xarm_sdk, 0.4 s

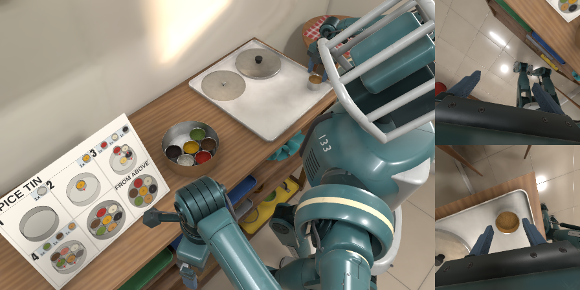R 184 -575 71, -1 0 -100, -86 51 1, 62. L 285 350 332, 0 0 -100, 0 -100 0, 110. Base. Camera 172 582 1006, 22 -58 -79, -93 -36 0
right.set_servo_cartesian([184.5, -575.5, 70.7, 179.6, -0.5, -120.5])
right.set_gripper_position(479)
left.set_servo_cartesian([285.4, 349.9, 332.0, 180.0, 0.0, 0.0])
left.set_gripper_position(850)
base.move(0.0, 0.0, 0.0)

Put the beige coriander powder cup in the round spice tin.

right.set_servo_cartesian([182.7, -577.5, 57.2, 179.6, -0.6, -120.5])
right.set_gripper_position(574)
base.move(-0.1, -0.2, 0.0)
